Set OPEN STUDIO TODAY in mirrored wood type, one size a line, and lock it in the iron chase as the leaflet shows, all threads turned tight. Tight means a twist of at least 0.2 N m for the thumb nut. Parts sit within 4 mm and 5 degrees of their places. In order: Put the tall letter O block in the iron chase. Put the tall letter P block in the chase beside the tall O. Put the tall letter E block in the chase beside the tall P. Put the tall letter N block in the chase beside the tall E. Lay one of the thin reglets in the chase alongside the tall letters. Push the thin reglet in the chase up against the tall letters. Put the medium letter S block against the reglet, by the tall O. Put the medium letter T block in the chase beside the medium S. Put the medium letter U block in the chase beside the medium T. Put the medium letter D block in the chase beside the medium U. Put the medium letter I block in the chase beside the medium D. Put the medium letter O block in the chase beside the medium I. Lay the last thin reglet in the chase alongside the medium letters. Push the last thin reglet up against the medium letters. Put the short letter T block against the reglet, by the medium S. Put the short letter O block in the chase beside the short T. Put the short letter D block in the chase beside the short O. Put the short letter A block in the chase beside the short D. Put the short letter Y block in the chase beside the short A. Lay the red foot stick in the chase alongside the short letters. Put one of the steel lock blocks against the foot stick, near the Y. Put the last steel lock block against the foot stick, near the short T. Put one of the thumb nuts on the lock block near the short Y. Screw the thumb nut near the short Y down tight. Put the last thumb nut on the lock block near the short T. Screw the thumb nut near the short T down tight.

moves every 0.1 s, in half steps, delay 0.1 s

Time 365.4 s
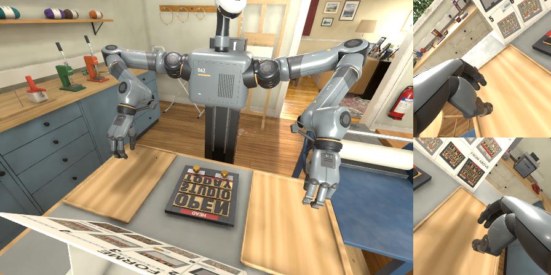C533 R429606387501600500469500405036t516521623i526573624m506573625r487540566e390543489 L574607341499600501531500595039t516482624i526426625m506425625r487460566e633527433

done
